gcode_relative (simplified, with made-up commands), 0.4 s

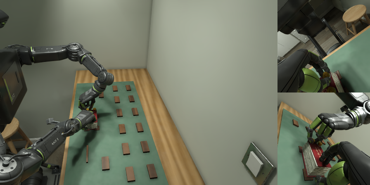R 412 -65 882, 23 40 -89, 44 77 46, 34, tips 15 23 124, 24 71 125, 6 72 125, -10 40 66, -21 39 59. L 412 43 896, 0 -1 -100, 100 1 0, 7, tips 16 -36 124, 24 -59 125, 6 -57 124, -10 -43 56, -22 -42 51. Base. Camera 482 -881 1587, 19 82 -53, 98 -19 6

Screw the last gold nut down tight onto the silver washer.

T1 G91 G1 X0.0 Y0.0 Z0.0 A0.0 B0.0 C0.0 S33.5
T2 G91 G1 X0.0 Y0.0 Z0.0 A-0.2 B0.0 C-28.4 S0.0
T2 M100 (thumb) -1.0 0.9 0.9
